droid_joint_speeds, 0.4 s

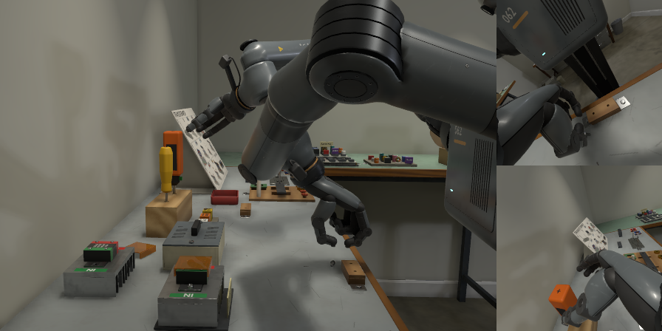R joints 120 77 -109 103 -125 78 -21, 665 -299 1090, 82 4 -58, 5 -100 0, 80, tips 16 -1 124, 28 95 125, 6 95 125, -17 95 121. L joints 105 42 -107 102 -33 69 68, 333 -34 891, 0 -1 -100, 97 23 0, 3, tips 17 -32 107, 25 -60 109, 6 -44 75, -13 -40 66. Torso joints 556. Base. Camera 413 770 1160, 11 -98 -15, -99 -11 1

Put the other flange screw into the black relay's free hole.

[0.00, 0.00, 0.00, 0.00, 0.00, 0.00, 0.00, 0.17, 0.000, 0.000, 0.000, 0.000, 0.000, 0.000, 0.000, 0.000, 0.000, 0.000, 0.000, 0.000, 0.25, -0.56, -0.13, -0.41, -0.06, 0.40, 0.23, 0.97, 0.000, 0.000, 0.000, 0.000, 0.000, 0.000, 0.000, 0.000, 0.000, 0.000, 0.000, 0.000, 0.000, 0.000, 0.000, 0.000]
